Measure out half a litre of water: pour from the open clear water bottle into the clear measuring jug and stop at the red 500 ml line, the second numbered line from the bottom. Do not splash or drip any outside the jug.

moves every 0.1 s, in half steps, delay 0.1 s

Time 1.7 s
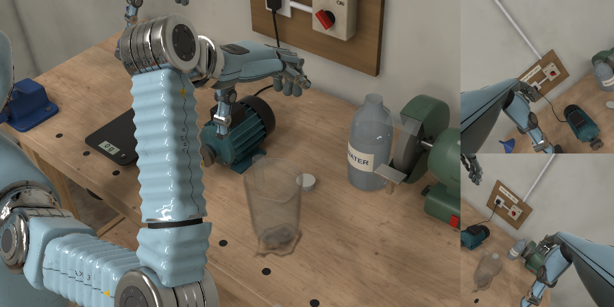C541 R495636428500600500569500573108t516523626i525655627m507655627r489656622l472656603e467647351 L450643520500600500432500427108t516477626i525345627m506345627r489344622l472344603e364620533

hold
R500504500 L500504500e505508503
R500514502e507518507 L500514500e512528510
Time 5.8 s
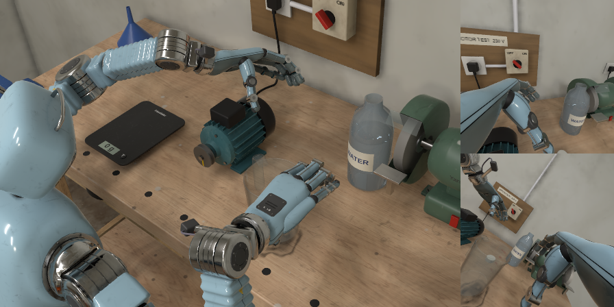C541 R510700437520592535560461569108t516523626i525655627m507655627r489656622l472656603e478740364 L509698522545573449426498432108t516477626i525345627m506345627r489344622l472344603e395697547

R518550509511498494500 L592538490484500483500e553538467
R516546507509498494500 L589538488485500485500
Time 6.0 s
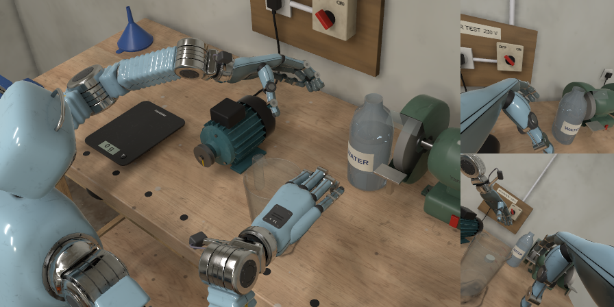C541 R512706438522590539559456568108t516523626i525655627m507655627r489656622l472656603e475749366 L520702521549567444426498433108t516477626i525345627m506345627r489344622l472344603e401702544

R516540507507498496500 L589534488487500484500
R513534505505500497500 L580532490487498486500
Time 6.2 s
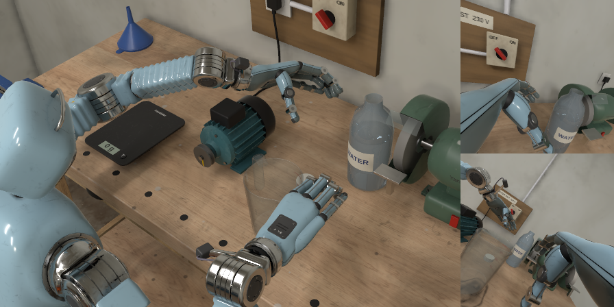C541 R514711439523588542557453567108t516523626i525655627m507655627r489656622l472656603e471756369 L530706520552561440425498434108t516477626i525345627m506345627r489344622l472344603e407705540

R511528504505500497500 L564528493489498488500
R505518503 L540518496494498491500
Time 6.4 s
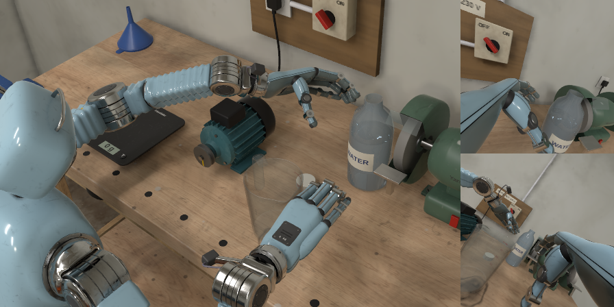C541 R516714439524587544557451566108t516523626i525655627m507655627r489656622l472656603e468761371 L538709519554556437425499434108t516477626i525345627m506345627r489344622l472344603e412708535

R500510502 L518508498
hold
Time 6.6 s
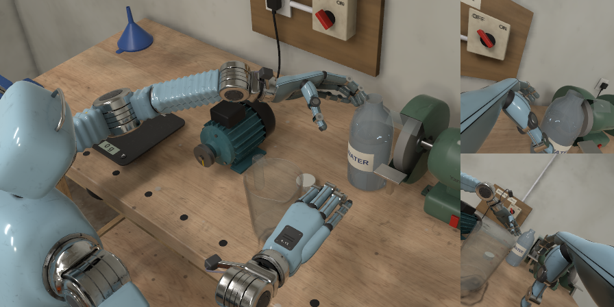C541 R517716440524586545556450566108t516523626i525655627m507655627r489656622l472656603e466764372 L542711518556553436425500434108t516477626i525345627m506345627r489344622l472344603e415710532

hold
R500498500
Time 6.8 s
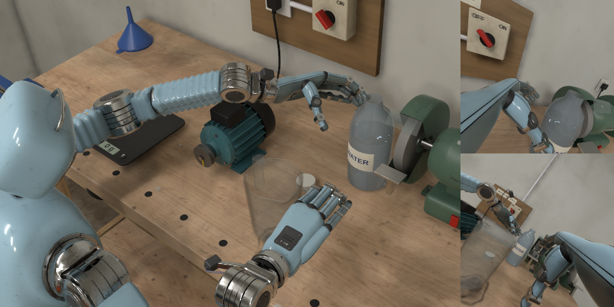C541 R516716440524586545556450566108t516523626i525655627m507655627r489656622l472656603e466764372 L542710518556553437425500433108t516477626i525345627m506345627r489344622l472344603e416710531

L505508495
L517520482
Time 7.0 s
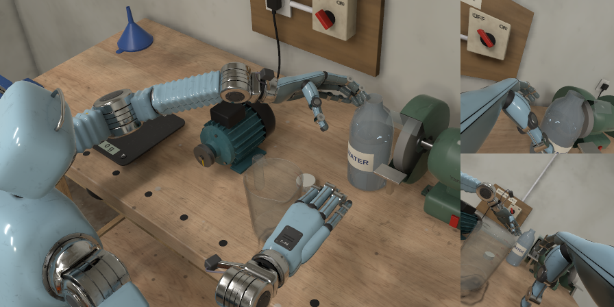C541 R516716440524586545556450566108t516523626i525655627m507655627r489656622l472656603e466764372 L542711518557553437426500433108t516477626i525345627m507345627r489344622l472344603e416710531

L529532470
L535536460
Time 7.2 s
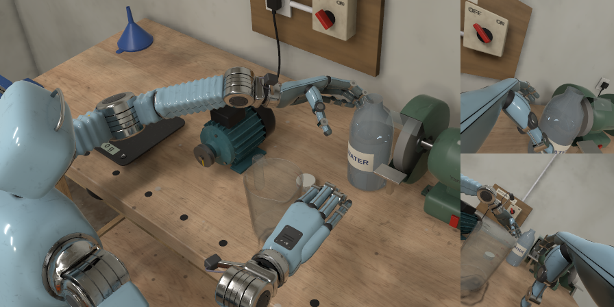C541 R516716440524586545556450566108t516523626i525655627m507655627r489656622l472656603e466764372 L546715515556553437425500433108t516477626i525345627m506345627r489344622l472344603e419712527

L538534456
L538530456
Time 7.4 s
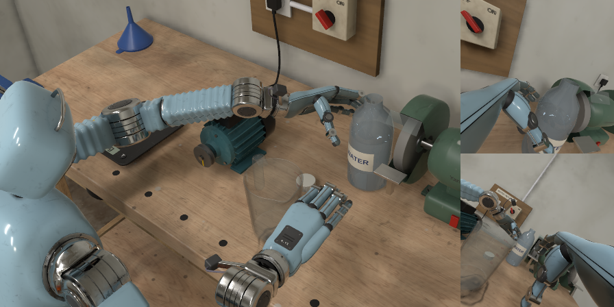C541 R516716440524586545556450566108t516523626i525655627m507655627r489656622l472656603e466764372 L549718511556553437425500434108t516477626i525345627m506345627r489344622l472344603e421712525

L533524463
L525516471
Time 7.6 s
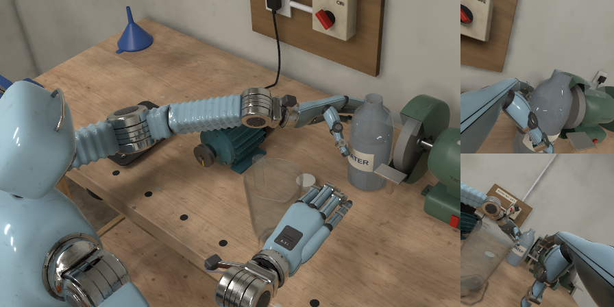C541 R517716440524586545556450566108t516523626i525655627m507655627r489656622l472656603e466764372 L553721507556553436425500434108t516477626i525345627m506345627r489344622l472344603e424713519

L515508481
L505504493
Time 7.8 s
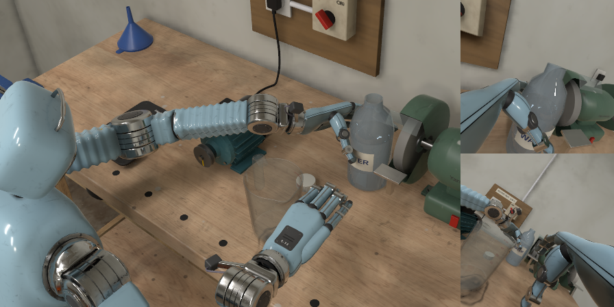C541 R516716440524586545556450566108t516523626i525655627m507655627r489656622l472656603e466764372 L556723503556553437425500433108t516477626i525345627m506345627r489344622l472344603e427713513

hold
hold
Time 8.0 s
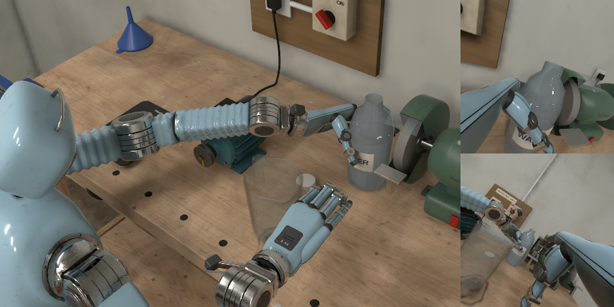C541 R516716440524586545556450566108t516523626i525655627m507655627r489656622l472656603e466764372 L556723503556553437425500433108t516477626i525345627m506345627r489344622l472344603e427713513

hold
hold
hold
L498498500
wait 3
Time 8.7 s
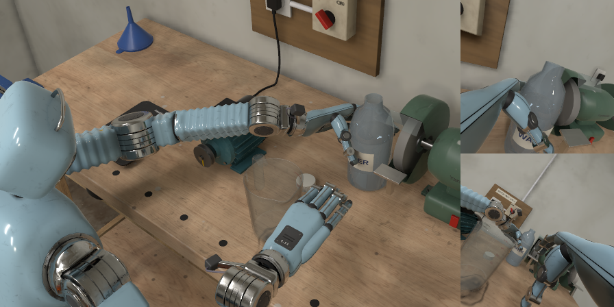C541 R516716440524586545556450566108t516523626i525655627m507655627r489656622l472656603e466764372 L556723503557553437426500433108t516477626i525345627m506345627r489344622l472344603e427713513

Lt500495500i500505500m500505500r500505500l500503502
hold
Lt500495500i500505500m500505500r500505500l500503502
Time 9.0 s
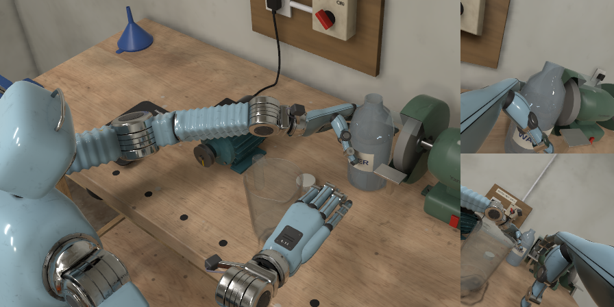C541 R516716440524586545556450566108t516523626i525655627m507655627r489656622l472656603e466764372 L556723503557553437426500433108t516473626i525349627m506349627r489348622l472347605e427713513

Lt500496501i500505500m500505500r500505500l500506501
Lt500496502i500505500m500505500r500505500l500506501
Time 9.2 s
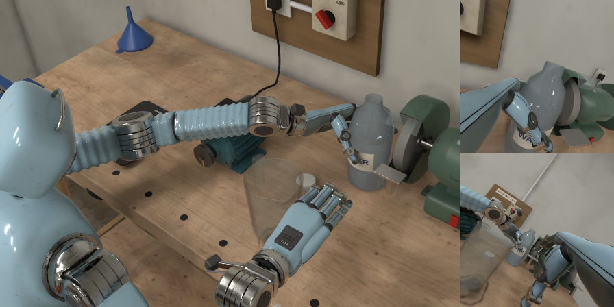C541 R516716440524586545556450566108t516523626i525655627m507655627r489656622l472656603e466764372 L556723503557553437426500433105t516472626i525350627m506350627r489350622l472348606e427713513

Lt500496500i500505500m500505500r500505500l500505500
Lt500494499i500505500m500505500r500505500l500504499
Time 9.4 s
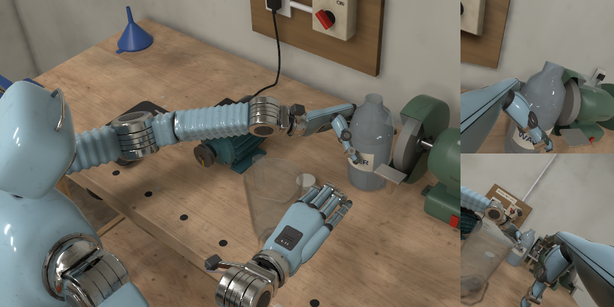C541 R516716440524586545556450566108t516523626i525655627m507655627r489656622l472656603e466764372 L556723503557553437426500433098t516469628i525355627m506354627r489354622l472354607e427713513

Lt500495499i500505500m500505500r500505500l500504500
Li500505500m500505500r500505500l500505500
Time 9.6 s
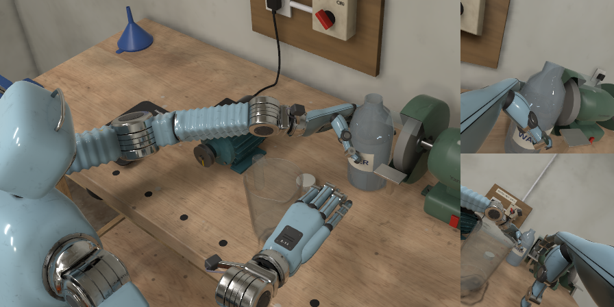C541 R516716440524586545556450566108t516523626i525655627m507655627r489656622l472656603e466764372 L556723503557553437426500433093t516466627i525357627m506356627r489356622l472356606e427713513

Lt500499500i500505500m500499500r500505500l500505500
Lt500496501i500503501m500503500r500501500l500502500
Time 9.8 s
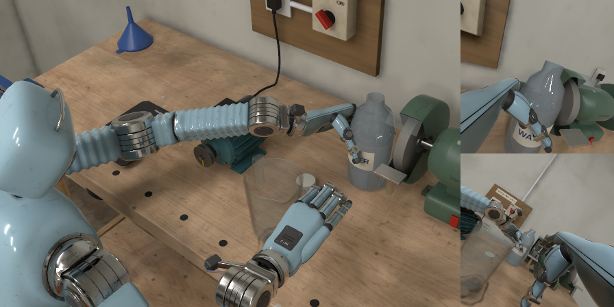C541 R516716440524586545556450566108t516523626i525655627m507655627r489656622l472656603e466764372 L556723503557553437426500433099t516471627i525357627m506354627r489356622l472359607e427713513

Lt500488504i500508502m500506501r500502501
Lt500482503i499512502m500509501r500503501
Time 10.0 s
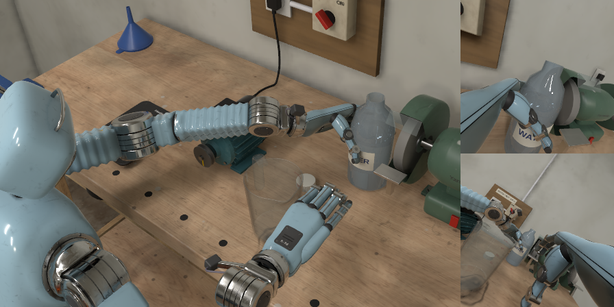C541 R516716440524586545556450566108t516523626i525655627m507655627r489656622l472656603e466764372 L556723503557553437426500433098t516470627i525357627m506354627r489356622l472361606e427713513

Lt500482502i499513502m500509501r500504501
L495490505t500485501e496490509
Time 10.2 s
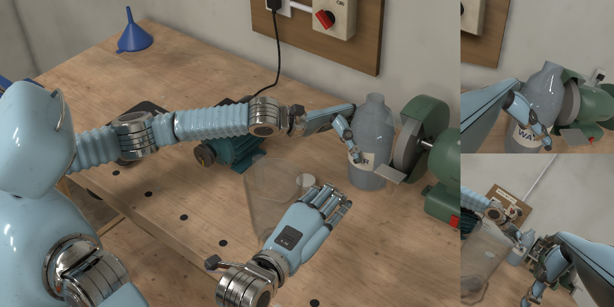C541 R516716440524586545556450566108t516523626i525655627m507655627r489656622l472656603e466764372 L556723503557553437426500433094t516467628i525358627m506355627r488356622l472360606e427713513

L489476515e490486520
L476458521502502500500e483484536
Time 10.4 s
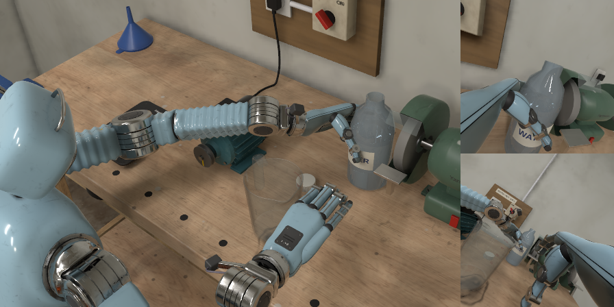C541 R517716440524586545556450566108t516523626i525655627m507655627r489656622l472656603e466764372 L556723504557553437426500433095t515468628i524358627m506354627r488356622l472360606e427713514

L464438524507506496500e475480548
L454436517516512497500
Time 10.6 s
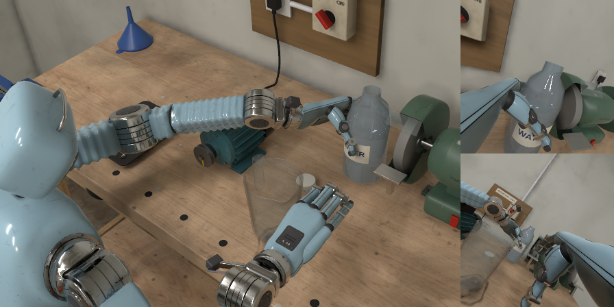C541 R517716440524586545556450566108t516523626i525655627m507655627r489656622l472656603e466764372 L552717507556554437425502434095t515468628i524357627m506354627r488356622l472360606e424711520

L454450507524516495500
L455464499527520495500
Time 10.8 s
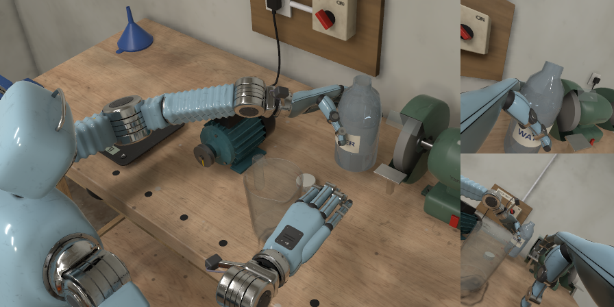C541 R517716440524586545556450566108t516523626i525655627m507655627r489656622l472656603e466764372 L548713509554557438422506437095t515468628i524357627m506354627r488356622l472360606e422710523

L456472495527520495500
L456472493529520494500
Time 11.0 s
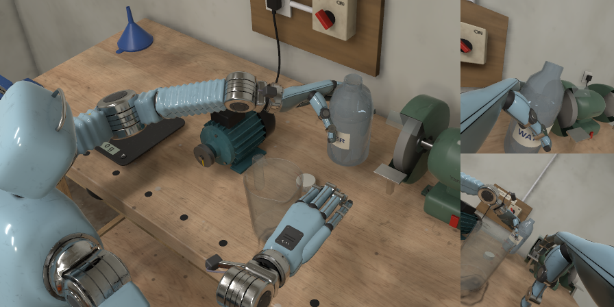C541 R517716440524586545556450566108t516523626i525655627m507655627r489656622l472656603e466764372 L542710508550564442417515446095t515468628i524357627m506354627r488356622l472360606e416709531

L457474490529522494500
L460474492529522494500
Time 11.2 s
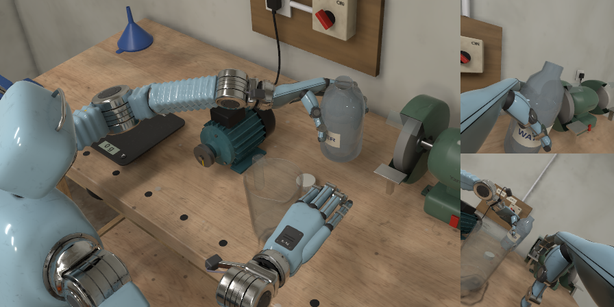C541 R517716440524586545556450566108t516523626i525655627m507655627r489656622l472656603e466764372 L539709508548568445415521452095t515468628i524357627m506354627r488356622l472360606e415708532

L462478493529520494500
L464478493529520494500e473476526
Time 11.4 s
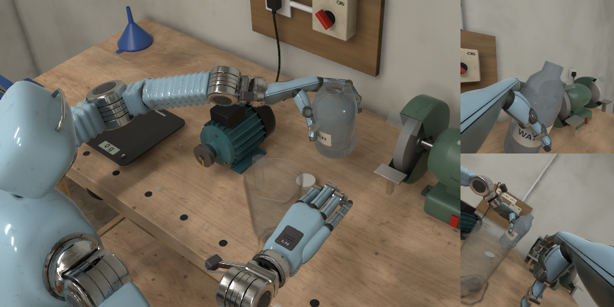C541 R517716440524586545556450566108t516523626i525655627m507655627r489656622l472656603e466764372 L535708507545573449412527461095t515468628i524357627m506354627r488356622l472360606e411707536

L466480493529522494500e472474524
L468480494529522494500e475476519
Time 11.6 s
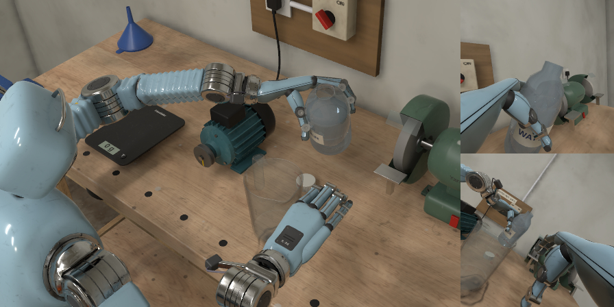C541 R517716440524586545556450566108t516523626i525655627m507655627r489656622l472656603e466764372 L531707507543578454410532471095t515468628i524357627m506354627r488356622l472360606e408706539

L468482494529520494500e477478517
L466482493529520494500e475478517
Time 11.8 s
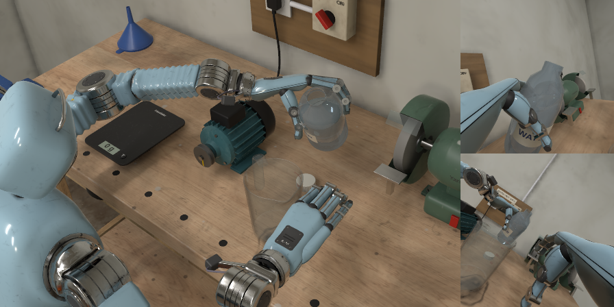C541 R517716440524586545556450566108t516523626i525655627m507655627r489656622l472656603e466764372 L527706506540582460409538485096t516468628i524357627m506354627r488356622l472360606e405702542

L468486494529518494500e478480515
L473484495525516495500e484482509
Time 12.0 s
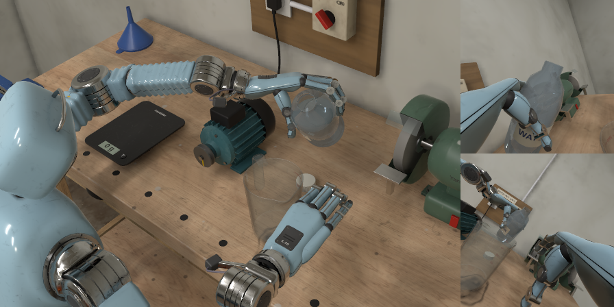C541 R517716440524586545556450566108t516523626i525655627m507655627r489656622l472656603e466764372 L524706506539585465408539493096t516468628i524357627m506354627r488356622l472360606e403701543

L475484495522514496500e484484509
L479488496518512496500e489488506
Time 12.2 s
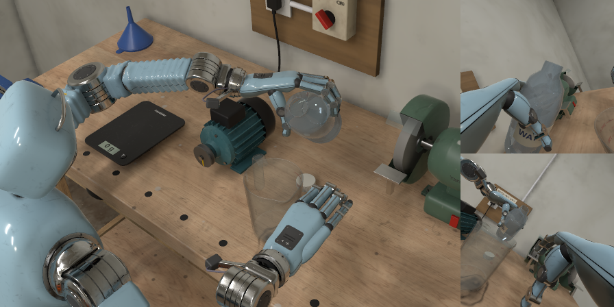C541 R517716440524586545556450566108t516523626i525655627m507655627r489656622l472656603e466764372 L521704505539588472409542503096t516468628i524357627m506354627r488356622l472360606e400699544

L483492497514510497500e491492506
L487490496510506498500e493492504
